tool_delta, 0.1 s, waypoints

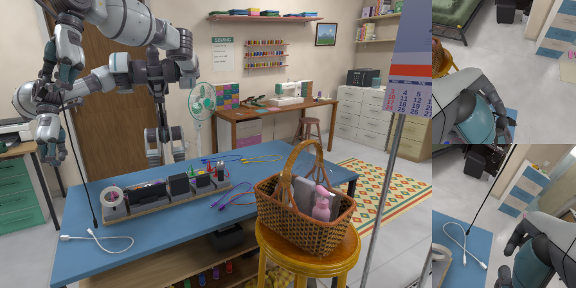R -548 327 746, 0 100 1, 20 1 -98, 9, tips 24 37 133, 26 79 135, 9 55 93. L -439 66 638, -59 80 -14, -72 -44 53, 0, tips 24 -47 133, 28 -68 136, 9 -55 84. Base. Camera 576, -2 35 94, 100 4 0

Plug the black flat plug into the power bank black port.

R500501500500500500501t500500500i500500500m500499499 L500500500500500500501t500496498i500503499m500500500 B500500500
